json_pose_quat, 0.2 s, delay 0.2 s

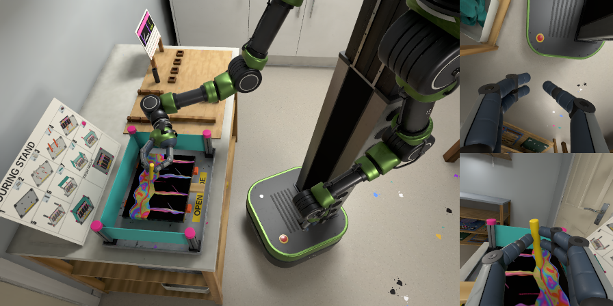R 627 -39 996, 53 85 -2, 82 -51 26, 7, tips 0 -12 145, 12 11 146, -12 12 146. L 147 223 672, 5 0 -100, -100 0 -5, 20, tips 0 19 145, 12 -18 146, -12 -18 146. Base. Camera 565 503 1748, -20 -54 -82, -93 37 -2
{"right": {"position": [0.627, -0.039, 0.996], "rotation": [0.256, -0.575, -0.425, -0.651], "gripper": 0.007, "thumb": [0.000, -0.012, 0.145], "index": [0.012, 0.011, 0.146], "middle": [-0.012, 0.012, 0.146]}, "left": {"position": [0.147, 0.223, 0.672], "rotation": [0.016, -0.707, 0.707, -0.016], "gripper": 0.020, "thumb": [0.000, 0.019, 0.145], "index": [0.012, -0.018, 0.146], "middle": [-0.012, -0.018, 0.146]}, "base": [0.000, 0.000, 0.000]}

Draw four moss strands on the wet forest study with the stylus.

{"right": {"position": [0.627, -0.040, 0.993], "rotation": [0.257, -0.578, -0.424, -0.649], "gripper": 0.000, "thumb": [0.000, 0.015, 0.129], "index": [0.012, -0.016, 0.130], "middle": [-0.012, -0.014, 0.131]}, "left": {"thumb": [0.000, 0.020, 0.146], "index": [0.012, -0.018, 0.147], "middle": [-0.012, -0.018, 0.147]}}
